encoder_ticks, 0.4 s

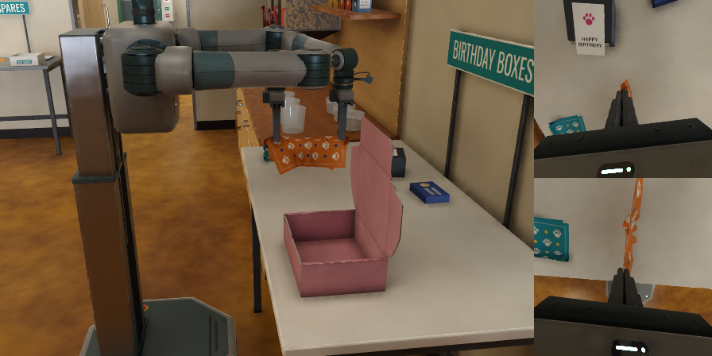R joints 89 -1 -95 104 88 -86 108, 447 132 960, 0 -1 -100, -4 -100 1, 2. L joints 90 25 -96 86 90 -84 58, 671 121 959, 0 0 -100, -5 -100 0, 2. Torso joints 743. Base. Camera 255 -1580 1474, 9 93 -36, 100 -10 -1
3058,2037,971,3229,3045,1067,3272,2,3072,2337,957,3023,3075,1091,2704,2,743,0,0,2048

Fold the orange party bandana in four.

3038,1954,946,3122,3025,1115,3250,5,3059,2397,932,3032,3048,1103,2656,5,745,0,0,2048
